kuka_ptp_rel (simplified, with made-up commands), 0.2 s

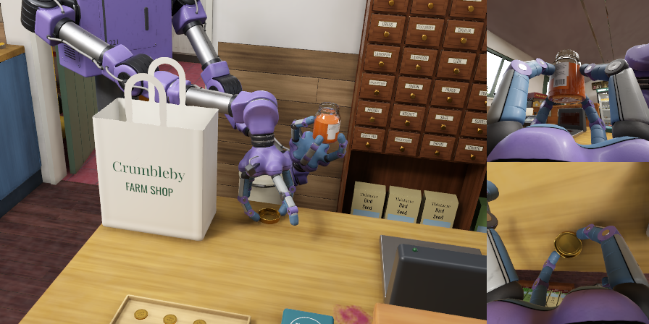R joints 62 -19 28 13 -95 -116, 813 -33 22, 24 -5 -97, -92 30 -25, 195, tips 0 -137 159, 37 0 181, 0 138 162, -40 0 182. L joints 36 1 31 -42 96 128, 782 211 185, 54 -23 81, -80 -44 41, 71, tips 0 44 179, 45 -1 178, 0 -47 178, -43 -1 178. Camera 1597 -890 732, -65 62 -44, 68 73 4

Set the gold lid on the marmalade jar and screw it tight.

R: PTP_REL {A1 -0.01, A2 -0.02, A3 0.62, A4 0.33, A5 -0.76, A6 0.17}
L: PTP_REL {A1 -0.08, A2 -0.01, A3 0.17, A4 0.03, A5 -0.09, A6 0.05}
L: GRIP(56.5)
L: SET_index({index_x 0.9, index_y 0.0, index_z 0.0})
